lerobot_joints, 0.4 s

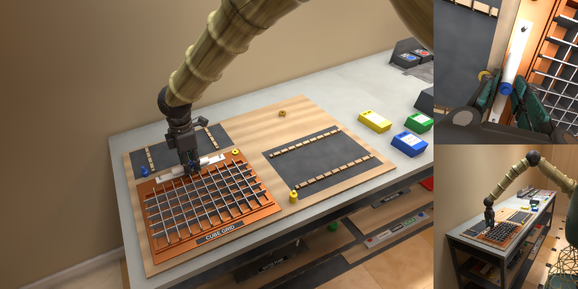R joints 130 -9 7 87 0 -43 123, 830 -70 906, 0 0 -100, -93 37 0, 32. Torso joints 618. Base. Camera 340 217 1490, 57 -47 -68, -69 -71 -9
{"j1.pos": 129.9, "j2.pos": -8.8, "j3.pos": 7.0, "j4.pos": 87.0, "j5.pos": 0.3, "j6.pos": -42.6, "j7.pos": 122.9, "grip.pos": 28, "t1.pos": 618.5, "forward.pos": 0.0, "left.pos": 0.0, "turn_left.pos": 0.0}

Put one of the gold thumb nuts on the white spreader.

{"j1.pos": 131.2, "j2.pos": -8.8, "j3.pos": 7.1, "j4.pos": 87.1, "j5.pos": 0.6, "j6.pos": -43.8, "j7.pos": 122.8, "grip.pos": 28, "t1.pos": 618.6, "forward.pos": 0.1, "left.pos": 0.0, "turn_left.pos": 0.0}
